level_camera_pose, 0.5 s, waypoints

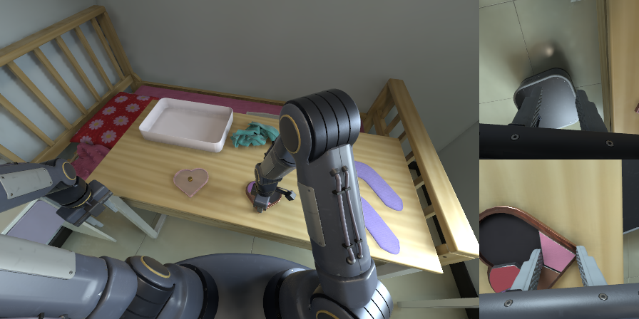R 87 722 330, 0 100 0, -34 0 -94, 44. L -408 587 229, 0 100 0, 49 0 87, 43. Base. Camera 749, 0 80 60, 100 0 0
R522681333500600500466500406044 L398647307500600500549500587043 B500500500

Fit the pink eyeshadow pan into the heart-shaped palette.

R522680333500600500466500406047
